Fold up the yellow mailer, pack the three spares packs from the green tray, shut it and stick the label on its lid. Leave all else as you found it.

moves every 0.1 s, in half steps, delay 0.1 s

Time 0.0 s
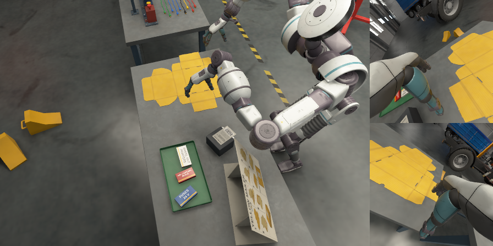C554 R532806646500600500402500481119t521486652i530630654m506630655e628666665 L498785510500600500598500520119t522514652i530370654m506370654e567757411

hold
R500494500 L500494500e500514504
R500482500e504484500 L500480500e500532516
R500464500e504470500 L500464500e500538524
R500450500500500502500e504454496 L500448500500500502500e501528530
R500440500e502442484 L500438502e499518534
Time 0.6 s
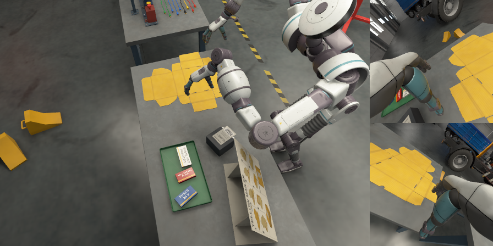C554 R531801646500600500402500481119t521486652i530630654m506630655e629663664 L498779510500600500598500520119t522514652i530370654m506370654e567762414

R500446500e500446486 L500446500e501506530
R500454500e498452494 L500454500e504494524
R500460500e498460502 L500462500e506488520
R498458500e500458502 L500458502e508488522
R500458500e500458504 L500458502e508490524
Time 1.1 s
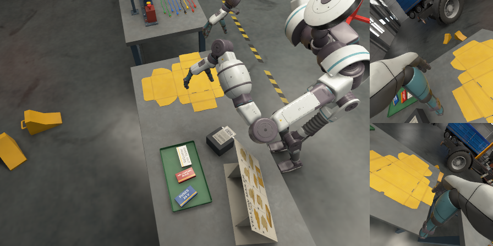C554 R531788646499600500402499481119t521486652i530630654m506630655e630650662 L498766510499600500598501520119t522514652i530370654m506370654e568762420

R502458500e500458504 L502458500e509492528
R502462500e498462508 L500464500e513498530
R500474500500500498500e496474518 L500478500e517508532
R500494500e494490516 L498498500e515524532
L500508502498500498500e508526522
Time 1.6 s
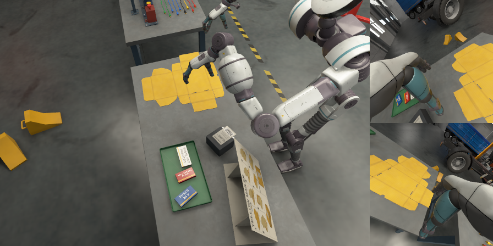C554 R532779646500600500402500481119t521486652i530630654m506630655e629640664 L498757510499600500598501520119t522514652i530370654m506370654e571762428

L500510502
hold
hold
hold
B499499500
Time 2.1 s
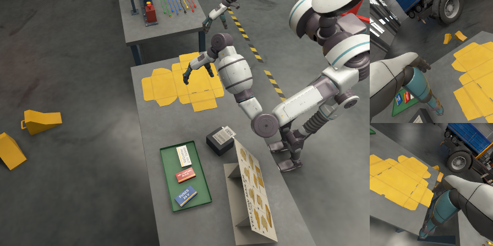C554 R532780646500600500402500481119t521486652i530630654m506630655e629640665 L498759510500600500598500520119t522514652i530370654m506370654e572765431

B498496500
B497492500
B495488500
B493484501
B491480501
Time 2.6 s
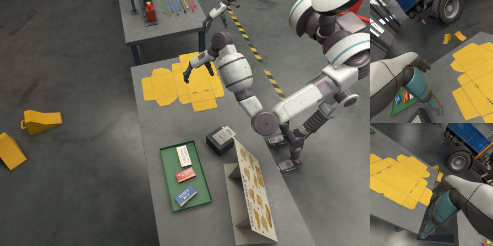C554 R532780650500600500402500481119t521486652i530630654m506630655e630640668 L499759513500600500598500520119t522514652i530370654m506370654e573765433

B490477501
B489475501
B488472501
B487470501
R500500502 B485467501
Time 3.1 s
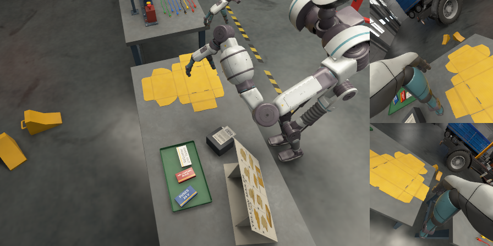C554 R535780663500600500402500481119t521486652i530630654m506630655e632640681 L502759526500600500598500521119t522514652i530370654m506370654e576765446

B484465501
B484463501
B483461501
B482460502
B482459502
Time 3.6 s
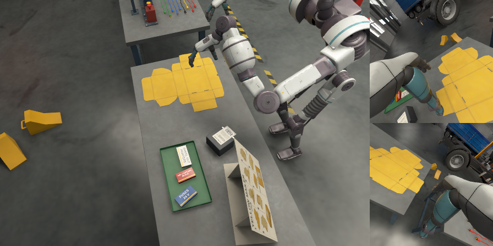C554 R539780682500600500402500480119t521486652i530630654m506630655e636640700 L506759546500600500598500521119t522514652i530370654m506370654e580765465

B482459502
B482458501
B482458501
B482459501
B482460502
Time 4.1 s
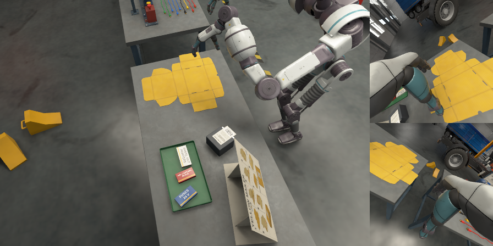C554 R543780704500600500402500480119t521486652i530630654m506630655e639640722 L511759567500600499598500522119t522514652i530370654m506370654e586765487

B482460502
B483461501
B484463501
B485466501
B486468501
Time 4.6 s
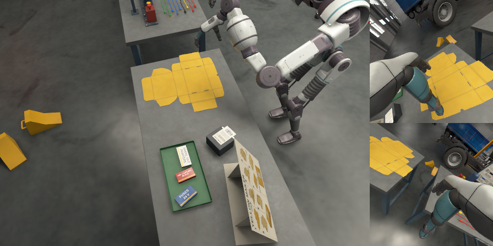C554 R547780725500600500402500479119t521486652i530630654m506630655e643640744 L515759588500600499598500522119t522514652i530370654m506370654e590765508

B487470501
B488472501
B489475501
B490479501
B492482501
